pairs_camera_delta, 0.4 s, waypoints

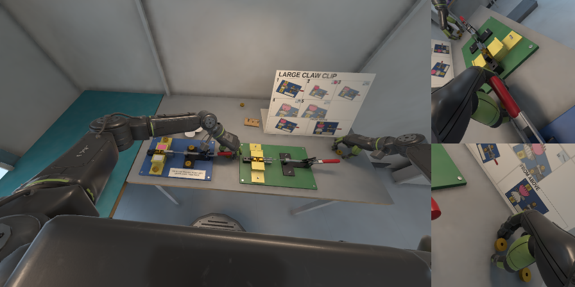R 594 40 688, 0 56 83, -38 -77 52, 37, tips 15 19 125, 24 71 125, 7 71 125, -10 40 66, -22 39 60. L 62 54 680, -1 56 83, -97 -20 13, 35, tips 15 -22 125, 24 -72 126, 7 -72 125, -10 -40 66, -21 -39 59. Base. Head 5 56. Camera 611, 0 -56 -83

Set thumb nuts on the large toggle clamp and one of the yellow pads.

R: position x=-1 y=-1 z=+0 rotation rx=+0.0 ry=-0.1 rz=+0.0 grip=-3 thumb thumb_x=+0 thumb_y=+3 thumb_z=+0 index index_x=+0 index_y=+0 index_z=+0 middle middle_x=+0 middle_y=-1 middle_z=+0 ring ring_x=+0 ring_y=+0 ring_z=-1 little little_x=+0 little_y=+0 little_z=+0 | L: position x=+0 y=+0 z=+0 grip=-3 thumb thumb_x=+0 thumb_y=-1 thumb_z=-1 index index_x=+0 index_y=+2 index_z=+0 middle middle_x=+0 middle_y=+1 middle_z=+0 ring ring_x=+0 ring_y=+0 ring_z=+0 little little_x=-1 little_y=+0 little_z=+0 | base forward=+0 left=+0 turn_left=+0.0
